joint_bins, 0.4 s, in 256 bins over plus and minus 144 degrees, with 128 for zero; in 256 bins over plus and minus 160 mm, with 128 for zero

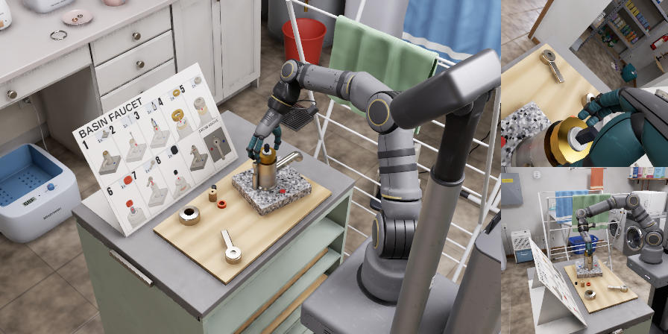R joints 49 33 39 82 17 76 -100, 488 -59 151, 0 0 -100, 15 99 0, 57, tips 13 4 104, 20 73 105, 5 74 105. Torso joints 536. Base. Camera -319 912 1212, 50 -56 -66, -75 -66 0

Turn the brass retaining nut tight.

124 134 129 119 122 138 119 180 128 128 128 128 128 128 128 128 128 128 128 128 128
